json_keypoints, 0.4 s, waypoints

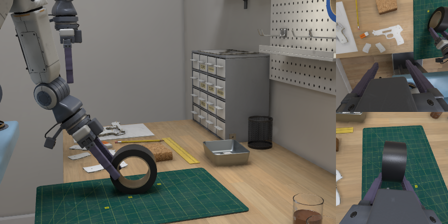R 610 -5 59, 57 -10 -82, -18 -98 0, 48. L 518 254 266, 0 0 -100, 0 -100 0, 80. Camera 505 -1028 409, 23 95 -20, 97 -23 -2
{"right": {"points": [541.8, 7.1, 157.5, 615.7, 28.2, 59.3, 603.6, -38.7, 59.3]}, "left": {"points": [517.8, 253.7, 386.1, 517.8, 203.8, 266.0, 517.9, 303.8, 266.1]}}

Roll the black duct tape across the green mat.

{"right": {"points": [540.7, 7.3, 152.8, 616.0, 43.1, 53.6, 598.7, -53.4, 54.0]}, "left": {"points": [518.0, 253.6, 386.0, 518.1, 203.6, 265.9, 518.1, 303.6, 266.0]}}
